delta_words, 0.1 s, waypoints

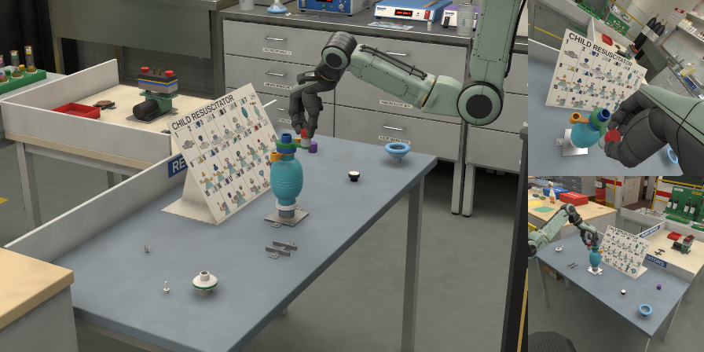R 93 728 2027, -1 100 0, -46 0 89, 18, tips 19 36 148, 30 73 149, 8 74 149, -14 52 67. Base. Camera 994, -1 39 92, 100 2 0

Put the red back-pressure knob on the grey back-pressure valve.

R left 1 down 1 cw 10 close 15t503522493i498489496m500490496r500498500 B500500500
